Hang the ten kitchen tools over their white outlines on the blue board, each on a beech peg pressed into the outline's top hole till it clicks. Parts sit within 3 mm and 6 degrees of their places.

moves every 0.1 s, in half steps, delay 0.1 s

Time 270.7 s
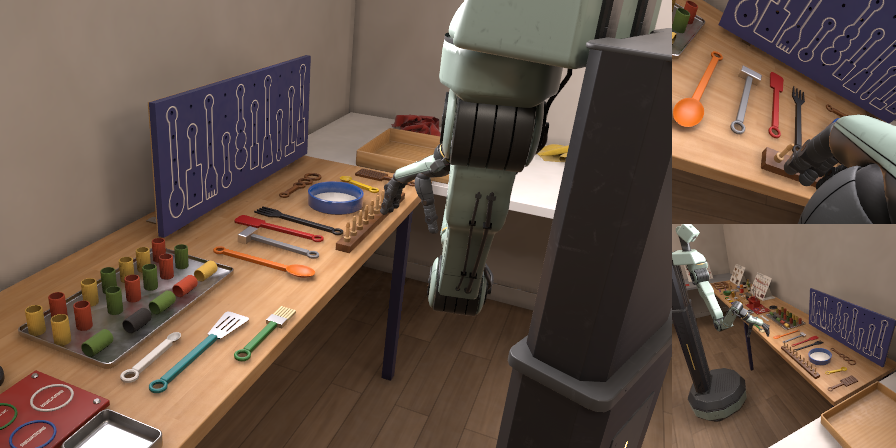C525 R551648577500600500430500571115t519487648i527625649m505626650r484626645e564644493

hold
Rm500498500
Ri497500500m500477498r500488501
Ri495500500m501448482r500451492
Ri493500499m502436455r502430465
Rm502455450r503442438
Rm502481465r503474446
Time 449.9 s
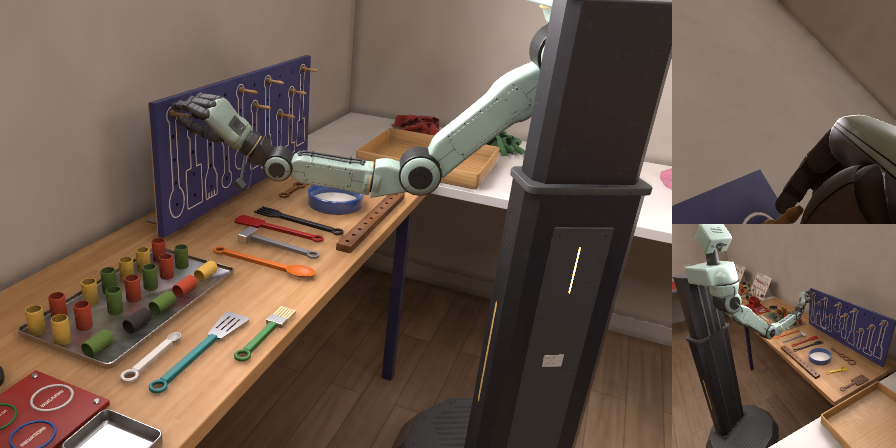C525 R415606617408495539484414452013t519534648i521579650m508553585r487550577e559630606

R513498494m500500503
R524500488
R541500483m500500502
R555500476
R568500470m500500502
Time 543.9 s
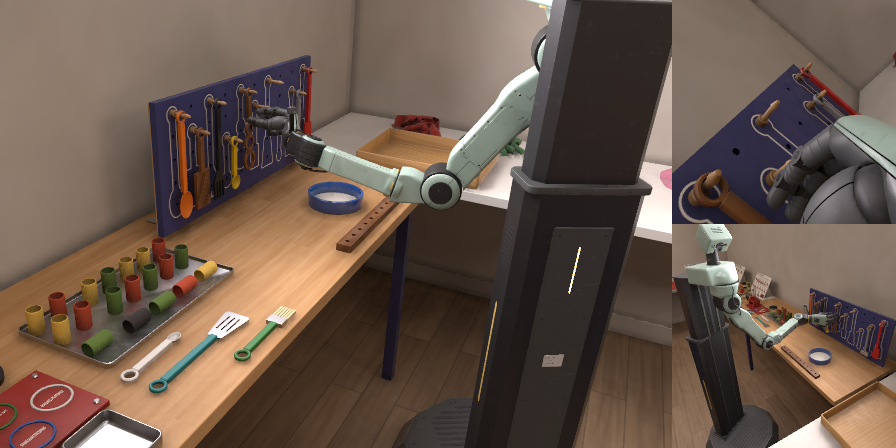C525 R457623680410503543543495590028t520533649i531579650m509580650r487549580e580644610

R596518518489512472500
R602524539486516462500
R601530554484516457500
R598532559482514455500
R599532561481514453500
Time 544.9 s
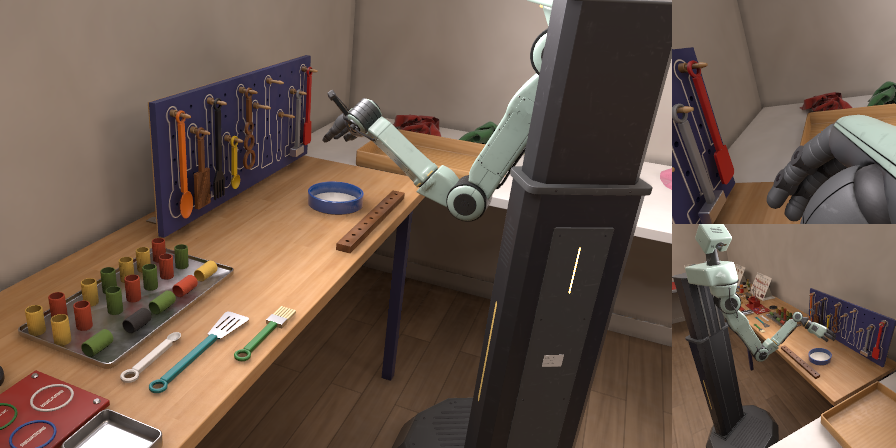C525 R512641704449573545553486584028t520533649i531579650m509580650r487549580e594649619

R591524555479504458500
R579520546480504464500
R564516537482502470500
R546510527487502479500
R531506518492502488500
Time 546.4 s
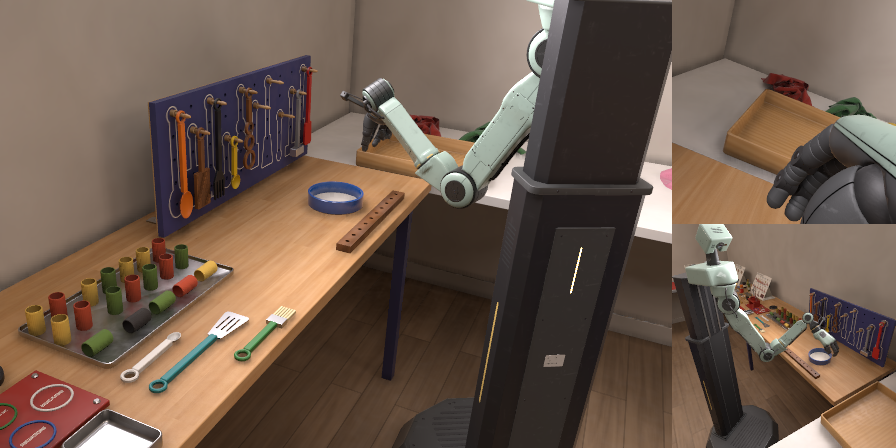C525 R534648715481594527546485587028t520533649i531579650m509580650r487549580e592647627

B500500527
R497500499 B500500531
B500500535
B500500539
B500500543
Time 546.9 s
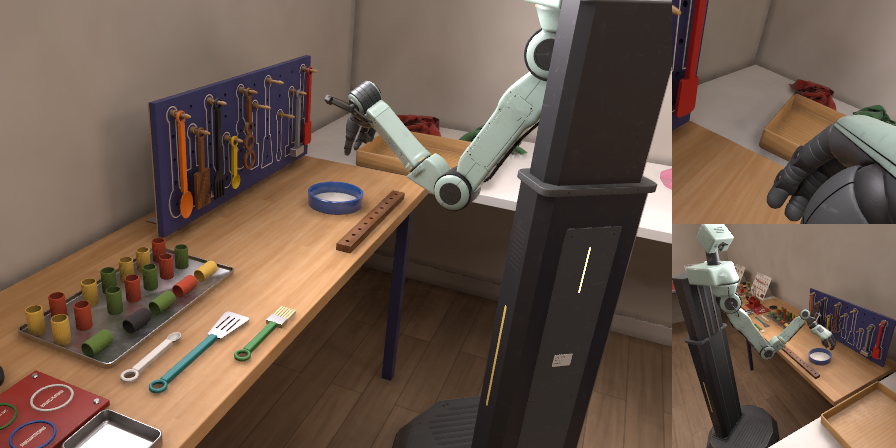C525 R518648702478594524535485592028t520533649i531579650m509580650r487549580e586647622

B500500547
B500500551
B500500554
B500500557
B500500560
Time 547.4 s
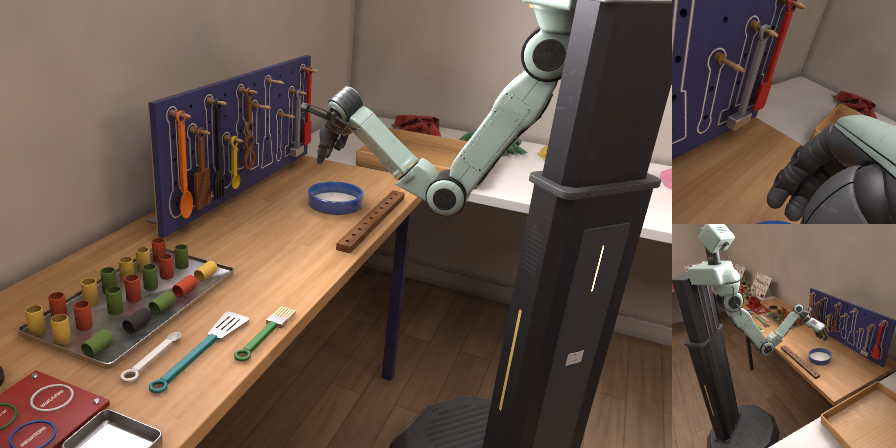C525 R496648677473594519516485597028t520533649i531579650m509580650r487549580e579647613

B500500562
R499500498 B500500564
B500500566
B500500568
B500500569
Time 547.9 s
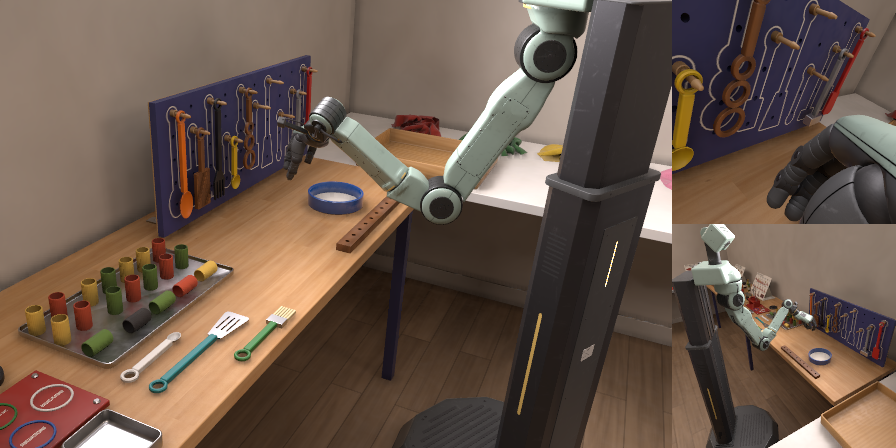C525 R476648641470594512492485598028t520533649i531579650m509580650r487549580e572647599

B500500570
B500500570
B500500570
B500500570
B500500570
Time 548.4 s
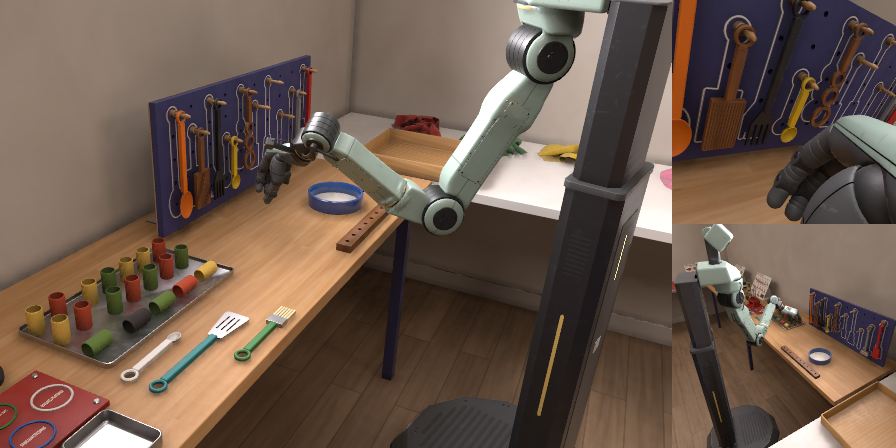C525 R466648597467594504466485593028t520533649i531579650m509580650r487549580e570647583

B500500569
B500500568
B500500566
B500500564
B500500562
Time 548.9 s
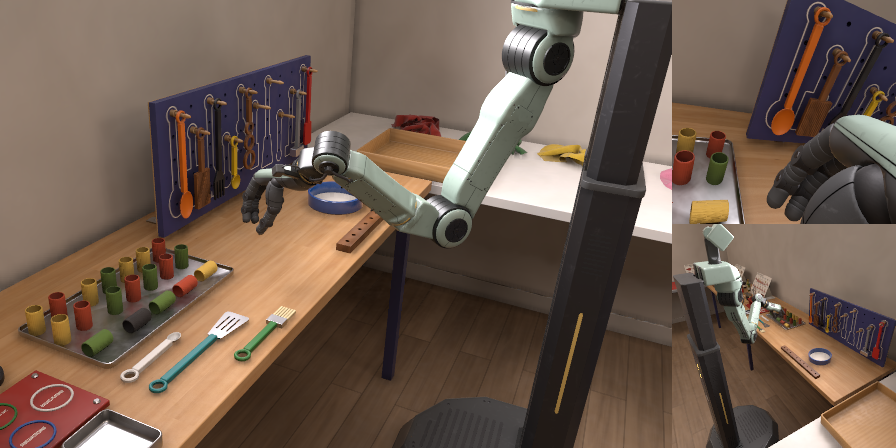C525 R467648555468594495443485581028t520533649i531579650m509580650r487549580e571647567

B500500559
B500500557
B500500554
B500500550
R501498502 B500500547
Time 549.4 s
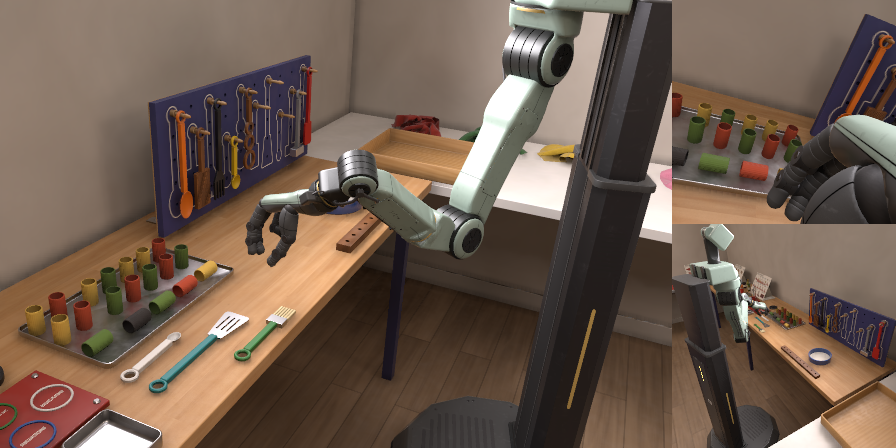C525 R476648521469594488427485567028t520533649i531579650m509580650r487549580e575647555

B500500543
B500500539
B500500535
B500500530
R499500503 B500500526
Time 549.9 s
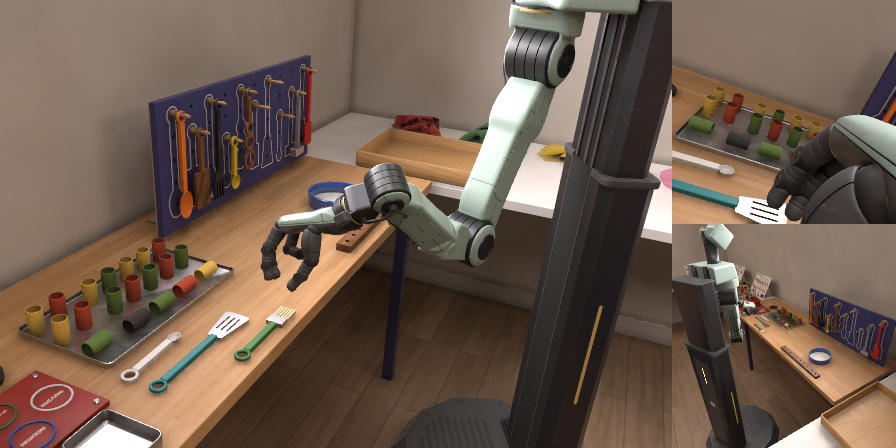C525 R486648499471594484418485556028t520533649i531579650m509580650r487549580e579647547

B500500521
B500500517
R499500503 B500500512
B500500507
R500500500 B502500502
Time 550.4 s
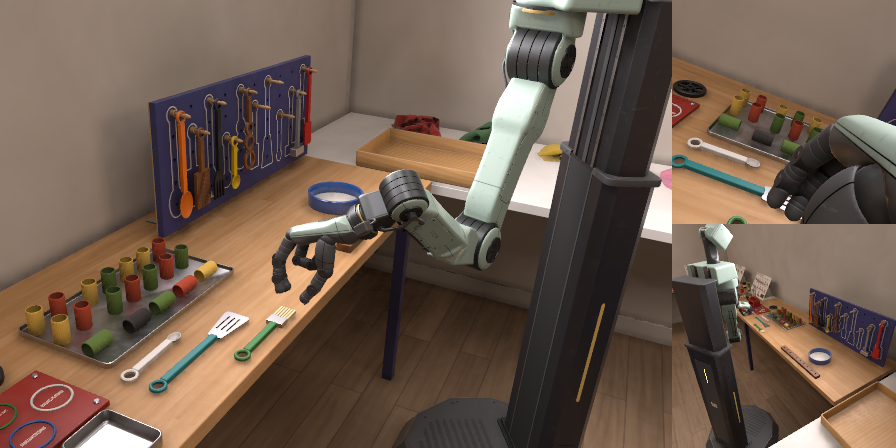C525 R491648491472594482415485551028t520533649i531579650m509580650r487549580e581647545

B511500500
B522500499
R494504500499500498500 B526500499
B520500500
hold
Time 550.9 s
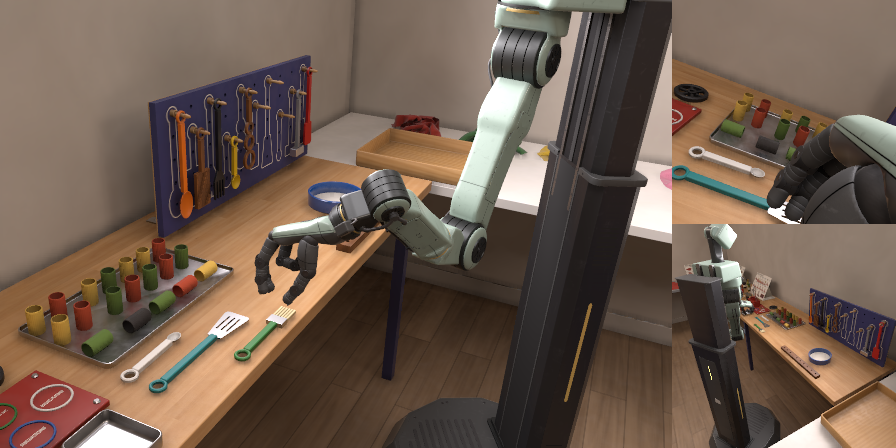C525 R480649491473595482415486551028t520533649i531579650m509580650r487549580e572647544

hold
hold
hold
hold
hold
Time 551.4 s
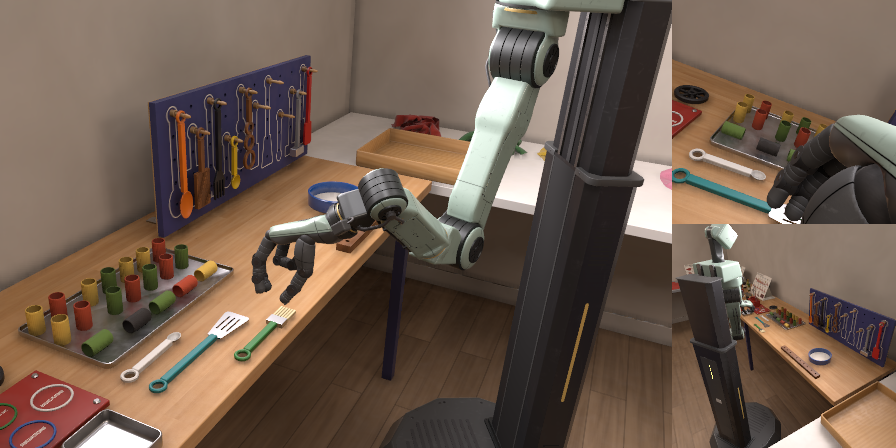C525 R481649490473595482415485551028t520533649i531579650m509580650r487549580e572647544

hold
hold
hold
hold
R498504501
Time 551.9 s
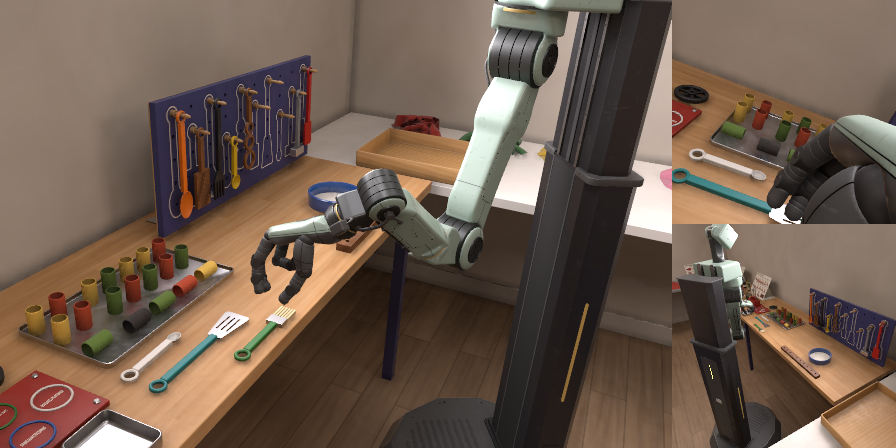C525 R481648490473595482415485551028t520533649i531579650m509580650r487549580e572647544

R500514500e500514500
R502530499e500532500
R500544500e501542502
R500550500e503544503
R500548500e503542503
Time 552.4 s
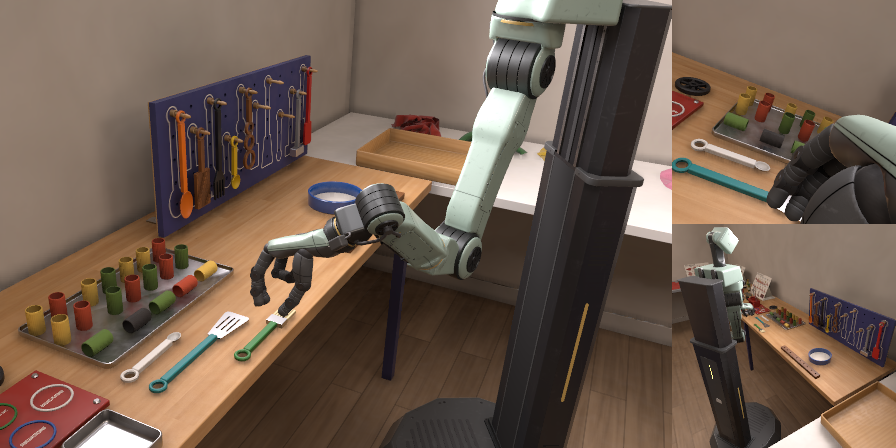C525 R481658490473595482415485551028t520533649i531579650m509580650r487549580e572655544

R500538500e500540500
R501524502e496536495
hold
R500500500
hold
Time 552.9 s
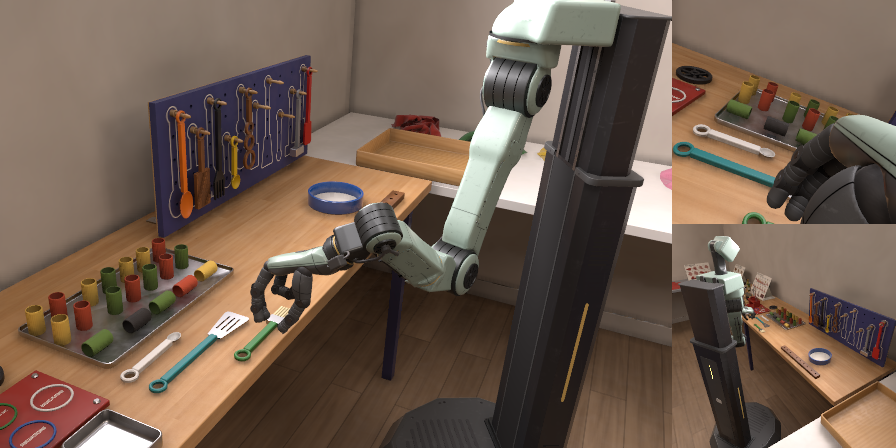C525 R481663491473594482415485551028t520533649i531579650m509580650r487549580e571662544

hold
hold
R490502516505498494500
R480502531510496486500
R471504549517492480500
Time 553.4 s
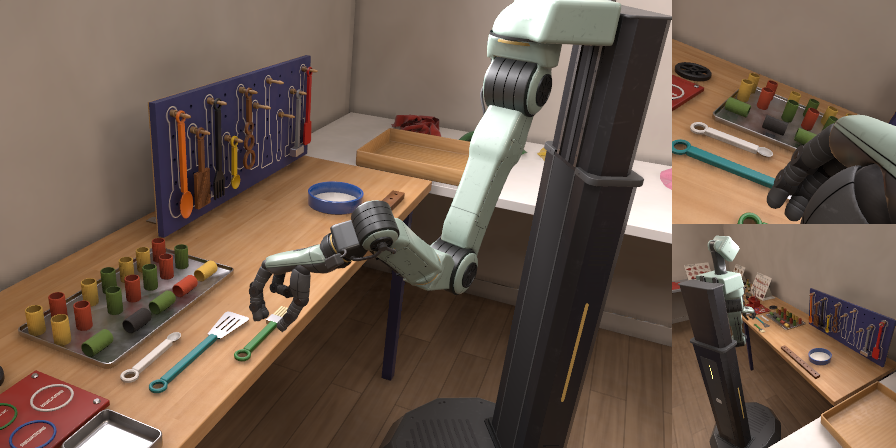C525 R480664494478596485414487549028t520533649i531579650m509580650r487549580e569661544

R465508563521490474500
R467522563521492473500
R476534550517494474500
R487536527510498484500
R496530508
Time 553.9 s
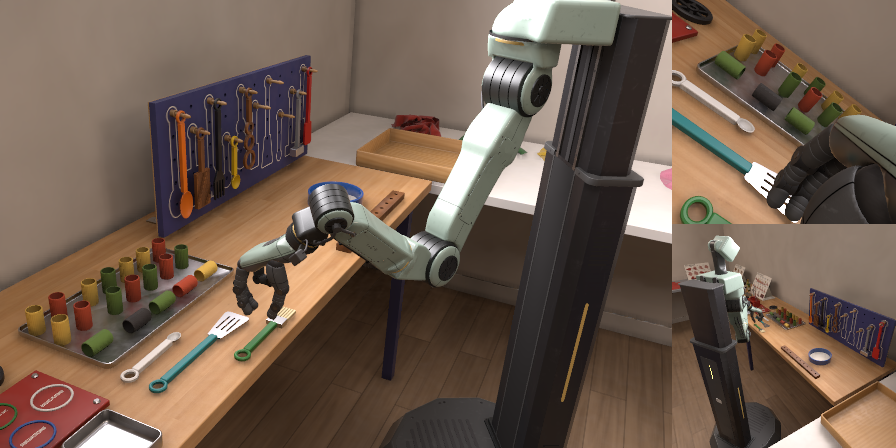C525 R473670508500600500409500543028t520533649i531579650m509580650r487549580e560658545

R502518499
hold
R500500500500500500500
hold
Rt500501500i500497500m500498500
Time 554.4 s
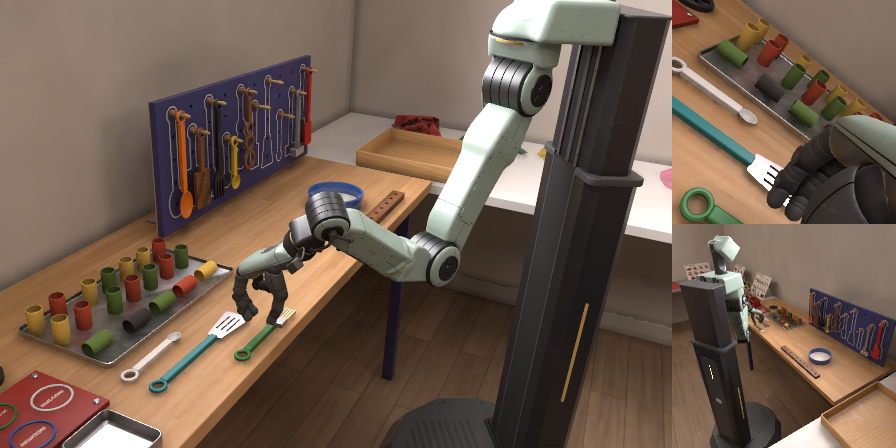C525 R474673508500600500410500543028t520533649i531579650m509580650r487549580e561658546

R501506504t500502500i500498500m500499500
R502514506t500507499i499495499m499497499r500500498
R500524508500498500500t500502500i500499500m500498500r499500500
R500532508t500503499i500498499m500498499r500500499
R502536506t500498500i500502500m500500501r500500501
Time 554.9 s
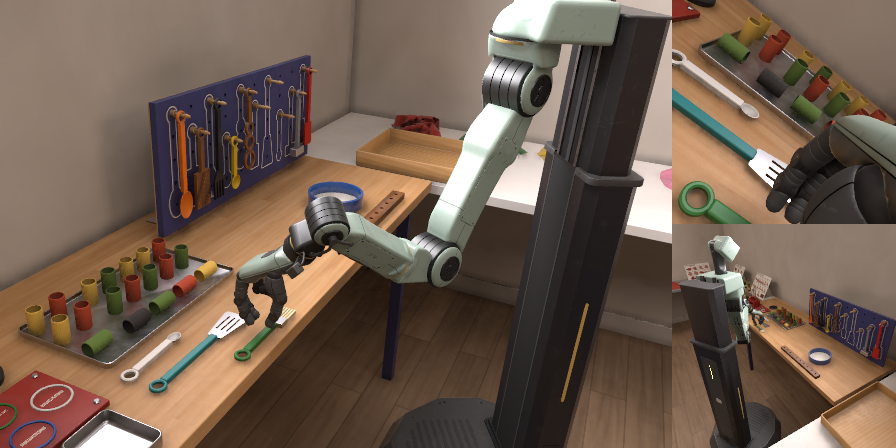C525 R474678510500600500409500542020t520537648i531575650m508577649r486549579e563660548

R501532504
R501524502t500498501
R500518500
R500510500
hold
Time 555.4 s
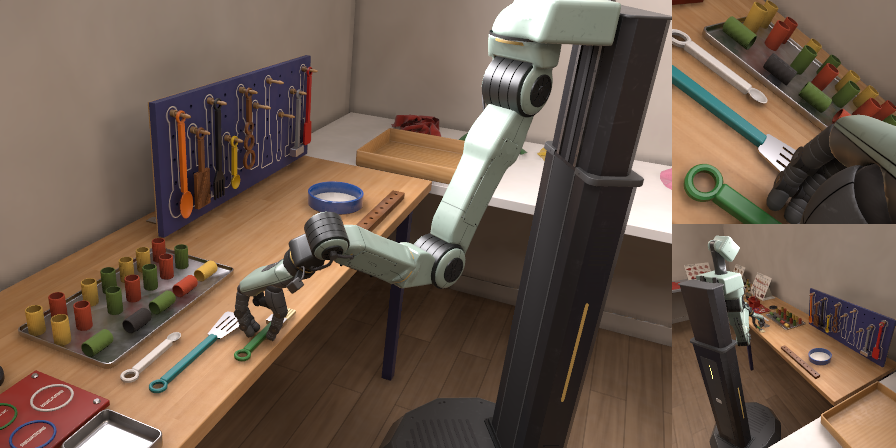C525 R474684510500600500409500542023t520535649i530577650m508577650r487549580e565661550

Rt500502500i500499500m500498500
Rt500505500i500496500m500494500
hold
Rt500506500i500496500m500494500
Rt500506500i500496500m500494500
Rt500501499i500496500m500499499
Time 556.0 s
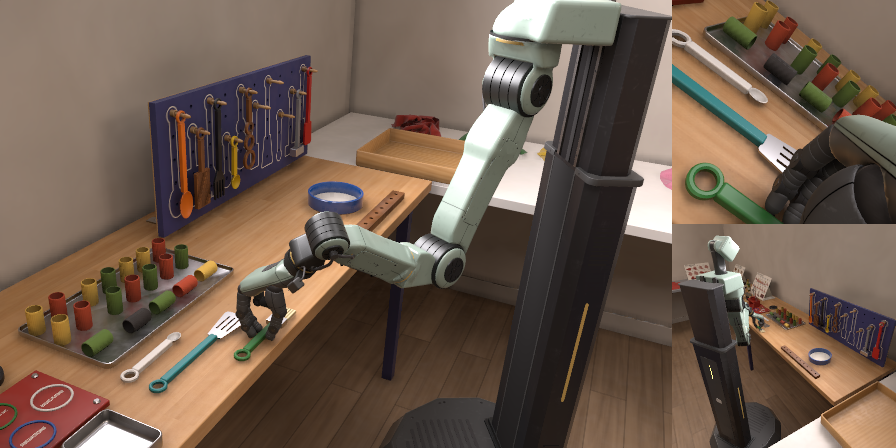C525 R474683510500600500409500542015t519538649i530572650m508571651r487549580e565661550

R500504500t500501499i500495500
Rt500507498i500499499m500496498
Rt501515497i499497499m500492498r500500498
Rt502521494i499494497m499490497r500500496
Rt502522493i499492497m499490496
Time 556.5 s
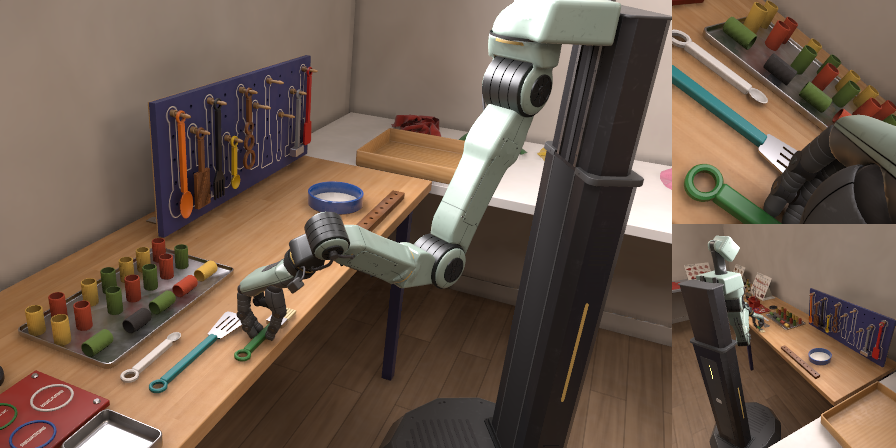C525 R474683510500600500409500542012t520539649i531571650m509569650r487549578e565661550

R500502500r500500496
R500500500r500500497
Ri498492497r500500497
Rt502520494r500501497
hold
